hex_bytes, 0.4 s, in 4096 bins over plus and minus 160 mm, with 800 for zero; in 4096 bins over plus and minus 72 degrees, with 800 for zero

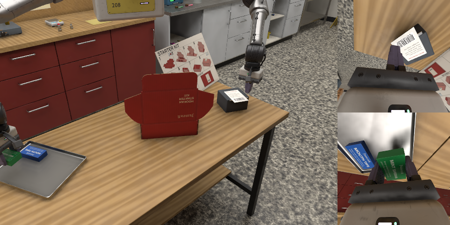R -571 654 751, 0 100 0, -35 0 -94, 49. L 371 601 1157, 0 100 0, -84 0 54, 0. Base. Camera 740, 0 53 85, 100 0 0

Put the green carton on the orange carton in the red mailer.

9DD4B46608037FE7E493C800800800800800800FFF800800800
